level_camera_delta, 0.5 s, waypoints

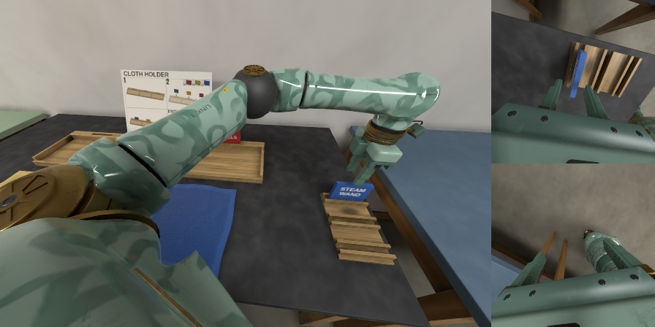R 465 279 -311, -1 100 -1, -69 -1 -73, 110. L 304 331 312, 0 100 0, -11 0 -99, 42. Base. Head 45 43. Camera 457, 0 68 73, 100 0 0

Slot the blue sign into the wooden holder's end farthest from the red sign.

R500500500 L512500492500501499500 B500500500 E499500
